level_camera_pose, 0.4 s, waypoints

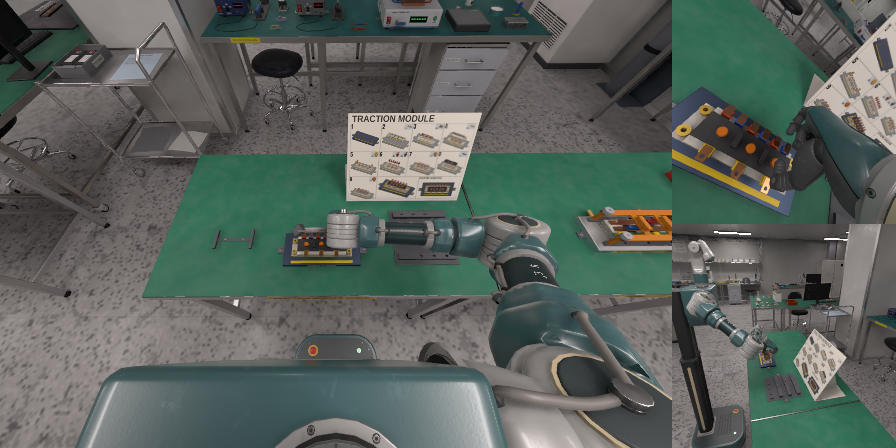R -3 629 316, 0 100 -8, -2 8 100, 26, tips 16 18 107, 16 75 108, 6 43 74, -10 40 66, -21 39 60. Base. Head 0 60. Camera 689, 0 87 50, 100 0 0
R499657329500600492498508600026t500500500i500500500m500500500r500500500l500500500 B500500500 E500500

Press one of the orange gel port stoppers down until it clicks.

R500662329500600492498508600026t501500501
